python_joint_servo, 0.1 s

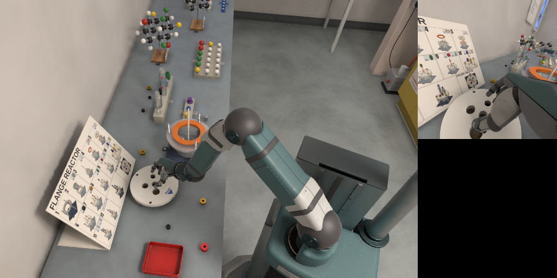R joints 103 48 113 -32 47, -38 -592 99, 35 -44 -82, -75 -66 4, 38, tips 15 10 125, 15 83 125, 6 44 74. Torso joints 700. Base. Camera 570 -136 1173, -62 -24 -74, -42 90 5
arm.servo_j([1.793, 0.840, 1.976, -0.557, 0.822])
arm.gripper.move(0.038)
arm.move_thumb(0.015, 0.010, 0.125)
arm.move_index(0.015, 0.083, 0.125)
arm.move_middle(0.006, 0.044, 0.074)
torso.move(0.700)
base.move(0.000, 0.000, 0.000)

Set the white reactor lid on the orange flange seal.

arm.servo_j([1.795, 0.852, 1.968, -0.562, 0.819])
arm.move_thumb(0.015, 0.010, 0.124)
arm.move_middle(0.006, 0.044, 0.075)
